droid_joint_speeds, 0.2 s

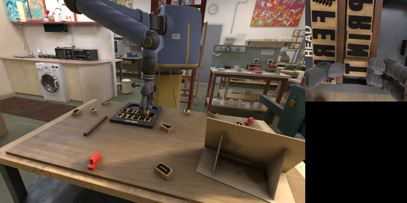R joints 102 56 -125 119 -69 -6 -2, 608 -379 927, -2 -5 -100, -88 47 0, 39, tips 0 -32 159, 15 30 160, -15 30 160. Torso joints 810. Base. Camera 1319 -522 1266, -90 23 -36, 23 97 3

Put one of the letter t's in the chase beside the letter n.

[-0.03, -0.05, -0.02, -0.04, -0.04, -0.02, 0.02, 0.84, 0.000, -0.005, 0.005, 0.000, 0.007, 0.002, 0.000, 0.005, 0.003, 0.000, 0.000, 0.000, 0.00]
